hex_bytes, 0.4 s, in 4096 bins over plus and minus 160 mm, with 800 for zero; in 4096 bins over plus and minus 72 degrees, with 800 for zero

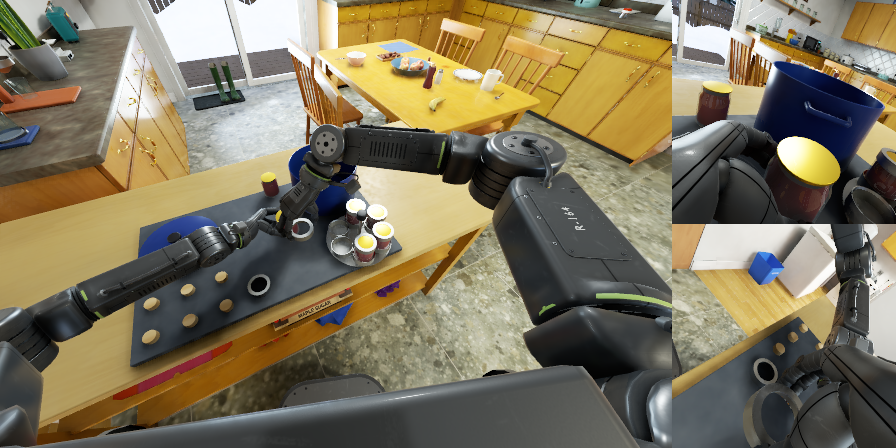R -78 425 322, -1 100 1, -81 0 -59, 49, tips 13 9 105, 20 71 105, 5 72 105, -9 35 48, -18 35 43. L -135 500 392, 85 50 14, 16 0 -99, 47, tips 13 -9 105, 20 -69 105, 5 -69 106, -8 -36 47, -18 -35 43. Base. Camera 583, 0 79 62, 100 0 0

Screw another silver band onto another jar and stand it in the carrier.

8317C47C58078047EA91B80080080080080080080080080080080080080080080093CA3F9B17837FD83E99380580C800800800800800800800800800800800800800800800800
